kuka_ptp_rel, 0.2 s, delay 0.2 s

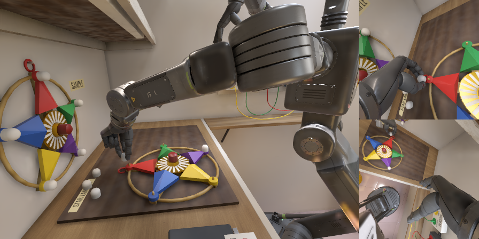R joints 125 -10 -70 76 -72 104 -119, 270 154 1271, -33 -24 -91, 78 48 -40, 96, tips 15 -12 123, 21 106 124, 4 106 125, -13 107 122, -28 104 102. L joints 68 99 -83 88 108 -38 -22, 371 614 938, 0 1 -100, -100 4 0, 16, tips 15 -30 124, 24 -61 125, 6 -62 126, -10 -41 57, -22 -41 52. Torso joints 321. Base. Camera -117 823 1211, 69 -65 -31, -69 -72 -4

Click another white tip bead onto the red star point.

R: PTP_REL {A1 -0.01, A2 0.07, A3 0.01, A4 0.09, A5 0.01, A6 0.00, A7 0.03}
L: PTP_REL {A1 -0.23, A2 0.02, A3 -0.09, A4 0.23, A5 -0.39, A6 0.49, A7 0.29}
L: GRIP(1.8)
